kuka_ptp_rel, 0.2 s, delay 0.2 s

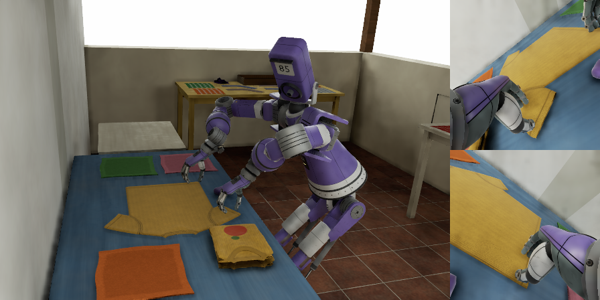R joints 114 53 -103 123 -141 70 -96, 502 -151 834, 0 0 -100, 100 -1 0, 36, tips 15 21 124, 21 72 126, 4 73 125, -12 73 122. L joints -41 135 44 140 32 -68 113, 418 139 834, 0 0 -100, -100 1 0, 36, tips 15 -21 124, 21 -72 125, 4 -72 125, -12 -73 122. Torso joints 367. Base. Camera 865 1495 1560, -28 -90 -32, -96 28 5

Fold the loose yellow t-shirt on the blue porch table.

R: PTP_REL {A1 -0.42, A2 -0.10, A3 -0.14, A4 -0.26, A5 -0.50, A6 -0.25, A7 0.16}
R: GRIP(36.3)
L: PTP_REL {A1 -0.43, A2 0.13, A3 -0.08, A4 -0.20, A5 -0.44, A6 -0.02, A7 0.20}
